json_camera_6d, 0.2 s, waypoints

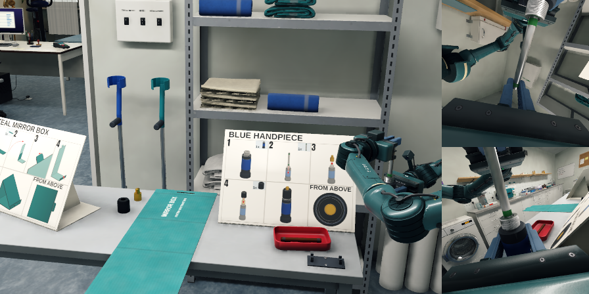R 475 130 1498, -81 18 -57, -59 -27 76, 42. L 494 -18 1460, 77 -20 61, -64 -25 72, 11. Base. Camera 745, 1 -95 -32
{"right": {"position": [0.475, 0.130, 1.498], "rotation": [0.017, -0.947, -0.321, -0.592, -0.268, 0.760], "gripper": 0.042}, "left": {"position": [0.494, -0.018, 1.460], "rotation": [-0.009, 0.947, 0.320, -0.643, -0.250, 0.723], "gripper": 0.011}, "base": [0.000, 0.000, 0.000]}

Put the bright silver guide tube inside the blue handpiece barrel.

{"right": {"position": [0.475, 0.129, 1.498], "rotation": [0.017, -0.948, -0.319, -0.594, -0.266, 0.759], "gripper": 0.032}, "left": {"position": [0.493, -0.013, 1.462], "rotation": [-0.008, 0.947, 0.320, -0.644, -0.250, 0.723], "gripper": 0.000}, "base": [0.000, 0.000, 0.000]}
